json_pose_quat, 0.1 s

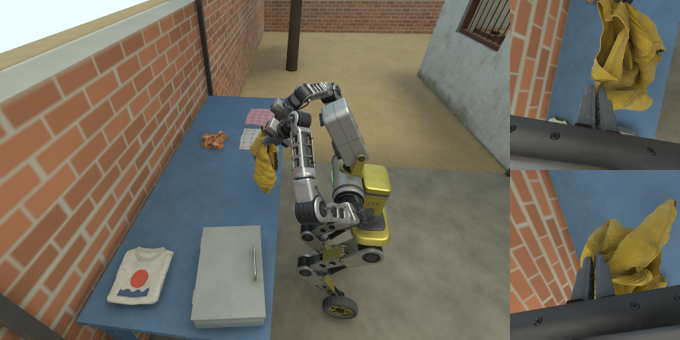R 420 -43 413, 64 6 -77, -77 -7 -64, 4. L 407 105 434, 59 -37 -72, -79 -7 -61, 2. Base. Camera 264 947 1013, 17 -74 -65, -98 -21 -1
{"right": {"position": [0.420, -0.043, 0.413], "rotation": [0.252, -0.694, 0.634, -0.229], "gripper": 0.004}, "left": {"position": [0.407, 0.105, 0.434], "rotation": [0.096, -0.636, 0.675, -0.362], "gripper": 0.002}, "base": [0.000, 0.000, 0.000]}

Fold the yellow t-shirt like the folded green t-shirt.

{"right": {"position": [0.400, -0.045, 0.413], "rotation": [0.238, -0.701, 0.638, -0.212], "gripper": 0.000}, "left": {"position": [0.387, 0.103, 0.434], "rotation": [0.083, -0.645, 0.675, -0.349], "gripper": 0.003}}
